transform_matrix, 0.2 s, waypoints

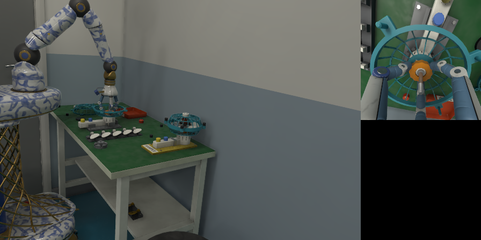R 407 -189 91, 0 0 -100, 51 86 0, 44, tips 0 -30 146, 26 15 146, -26 15 146. Base. Camera -666 -1376 509, 81 53 -27, 57 -82 9
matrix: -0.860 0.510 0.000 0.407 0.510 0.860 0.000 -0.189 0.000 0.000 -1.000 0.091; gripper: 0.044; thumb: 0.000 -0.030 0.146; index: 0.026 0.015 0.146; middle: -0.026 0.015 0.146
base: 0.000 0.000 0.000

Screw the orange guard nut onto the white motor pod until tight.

matrix: -0.550 0.835 0.000 0.407 0.835 0.550 0.000 -0.189 0.000 0.000 -1.000 0.091; gripper: 0.029; thumb: 0.000 -0.008 0.137; index: 0.000 0.000 0.132; middle: 0.000 0.000 0.132
